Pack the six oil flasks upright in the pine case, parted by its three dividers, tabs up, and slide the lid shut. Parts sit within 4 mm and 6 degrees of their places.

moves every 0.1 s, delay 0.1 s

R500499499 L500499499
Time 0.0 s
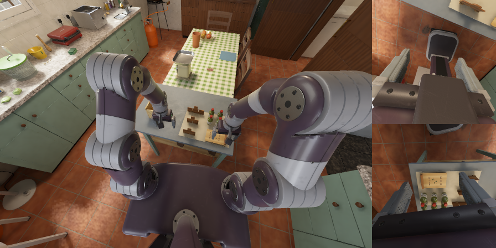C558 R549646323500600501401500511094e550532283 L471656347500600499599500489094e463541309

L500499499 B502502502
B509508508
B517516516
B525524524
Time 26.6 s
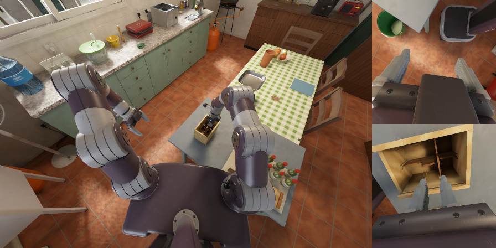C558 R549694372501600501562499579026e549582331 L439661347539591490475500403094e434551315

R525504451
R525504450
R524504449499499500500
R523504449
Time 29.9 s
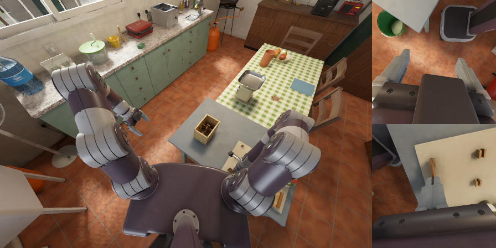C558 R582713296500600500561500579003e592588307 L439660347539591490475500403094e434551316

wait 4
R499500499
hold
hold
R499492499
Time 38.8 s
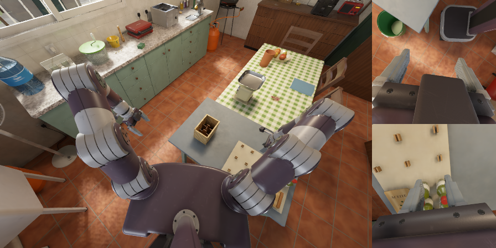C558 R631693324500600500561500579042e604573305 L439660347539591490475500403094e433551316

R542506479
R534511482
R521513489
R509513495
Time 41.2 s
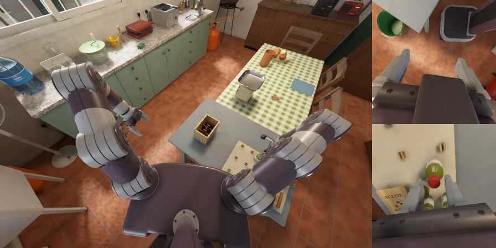C558 R634704318501600500561500579042e610583302 L439660347539591490475500403094e433551316

R499500499
hold
R499499499500500500460
R499499499500500500460
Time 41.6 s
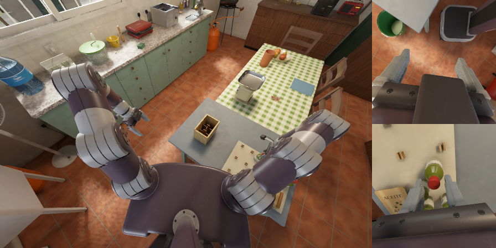C558 R634704318501600500561500579041e611583302 L439660347539591490475500403094e433551316

R500499499500500500473
hold
hold
hold
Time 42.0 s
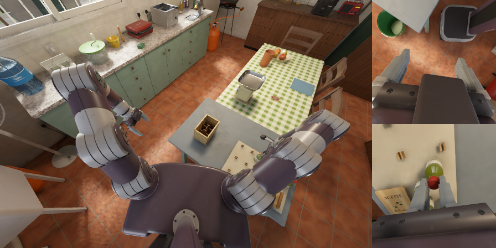C558 R634704318501600500561500579023e611584302 L439660347539591490475500403094e433551316

R499492499
R499482500
R496471503
R490463506
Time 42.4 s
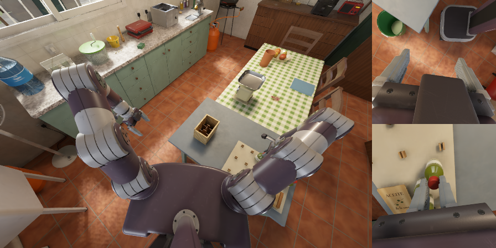C558 R633699319501600500561500579023e610580302 L439660347539591490475500403094e433551316

R481464514
R472471521
R465478527
R461482530
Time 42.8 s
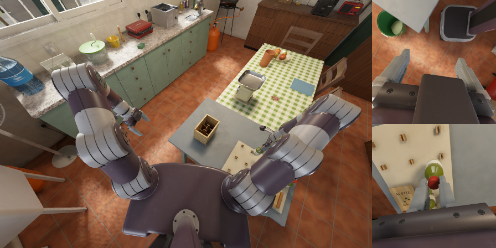C558 R624686326501600500561500579023e601568304 L439660347539591490475500403094e433551316

R459483531
R459483531
R459484530
R460484531
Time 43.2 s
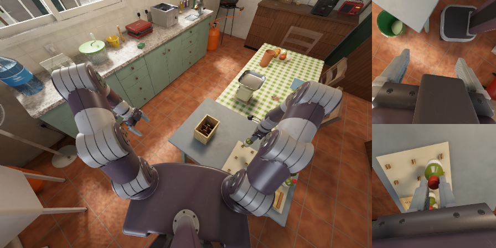C558 R607679340501600499561500579023e588562311 L439660347539591490475500403094e433551315

R460484531
R459484531
R459486532501500500500
R459488532
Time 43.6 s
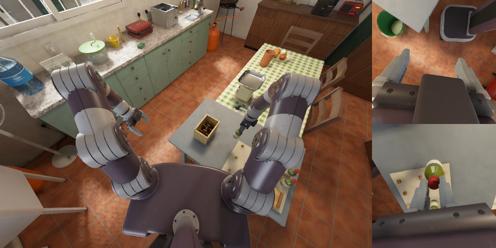C558 R589673354501600499561500579023e575559316 L439660347539591490475500403094e434551315

R458490532
R458491532
R459493532
R458495532
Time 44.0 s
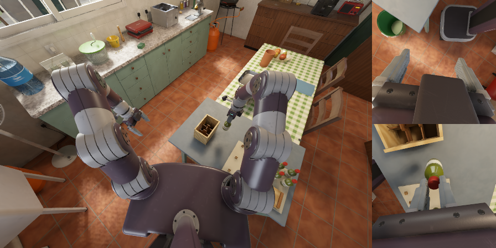C558 R571669368501600500561499579023e563560321 L439661347539591490475500403094e434551315

R458496533
R459498532
R462499530
R466499526
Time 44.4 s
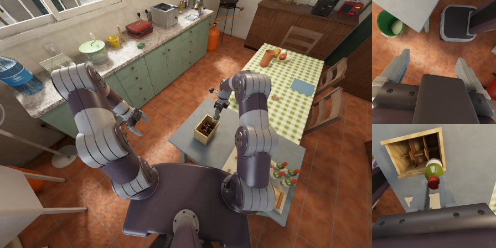C558 R554668382501600499561500579023e553567327 L439661347539591490475500403094e434551315

R475499518
R485499510
R494499504
hold
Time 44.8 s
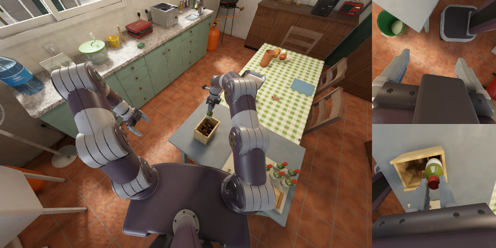C558 R544668389501600500561499579023e547573331 L439661347539591490475500403094e434551315

hold
R501498499
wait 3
R502498499
hold
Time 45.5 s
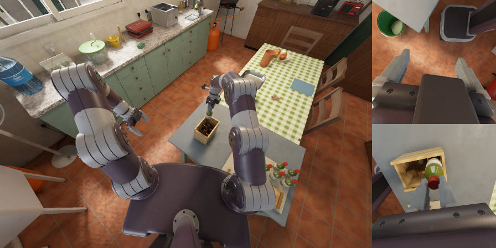C558 R544668390501600500561499579023e547574331 L439661347539591490475500403094e434551315

hold
hold
R501506498
R502515498500499501500
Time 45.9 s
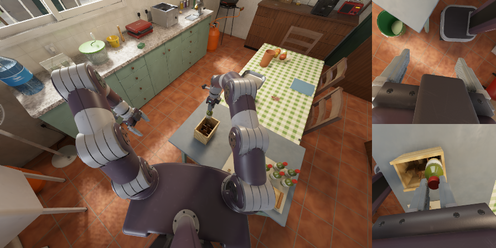C558 R544668390501600500561499579023e547574331 L439661347539591490475500403094e434551315

R502523498
R501529498
R501531499
R500531499
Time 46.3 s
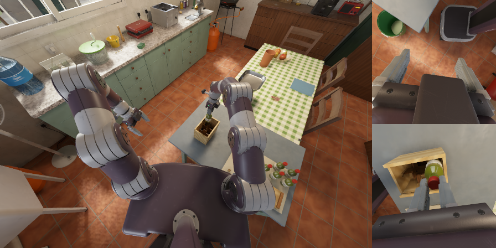C558 R545680390500600500561500579023e547580333 L439661347539591490475500403094e434551315

R500530498
R500530498
R501530498
R501530499
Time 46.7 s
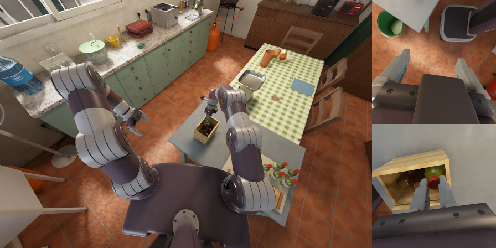C558 R545694390500600500561500579023e547591336 L439661347539591490475500403094e434551315

R501524499
R500517499
R500510499
R500506499
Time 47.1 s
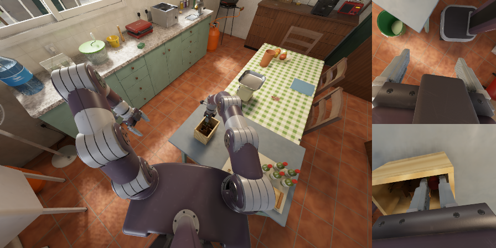C558 R545704390500600500561500579023e547600337 L439661347539591490475500403094e434551315

R501502498
R501500498
hold
hold
R501499499
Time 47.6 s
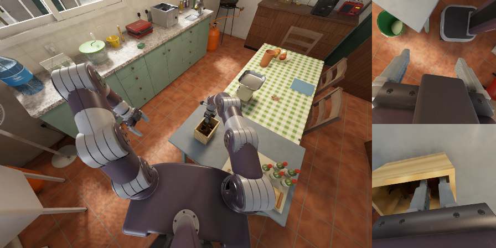C558 R545705390500600500561500579023e547602338 L439661347539591490475500403094e434551315

hold
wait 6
R501499499500500500510
R501499499500500500506
hold
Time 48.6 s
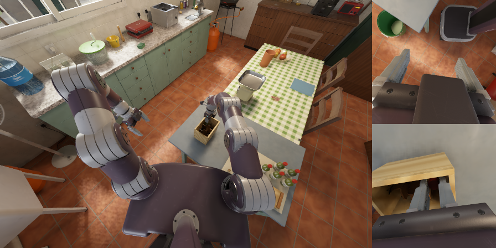C558 R545705390500600500561500580032e547602338 L439661347539591490475500403094e434551315

hold
R500497499
R500491498
R501483498
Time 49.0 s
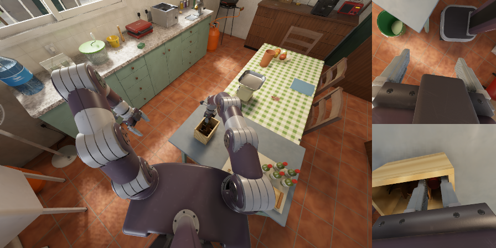C558 R545704390500600500561500579029e547602338 L439661347539591490475500403094e434551315

R503473496
R507467493
R515474485
R523485477500500500513
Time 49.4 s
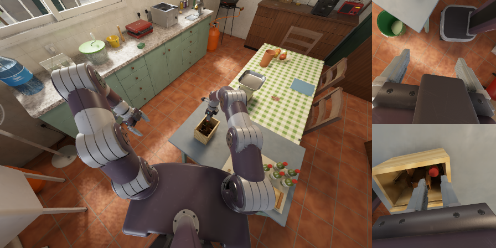C558 R547693388500600501561499580029e548591336 L439661347539591490475500403094e434551315

R532494469
R539498463
R541500461
R541500461
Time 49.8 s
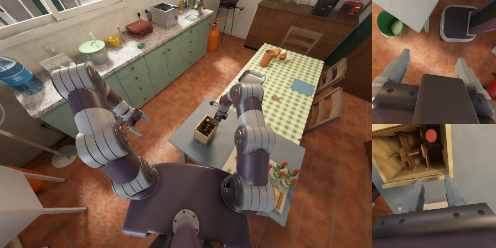C558 R561691374500600501561499580042e556579332 L439661347539591490475500403094e434551315

R541500460
R541500460
R541500461
R540500460
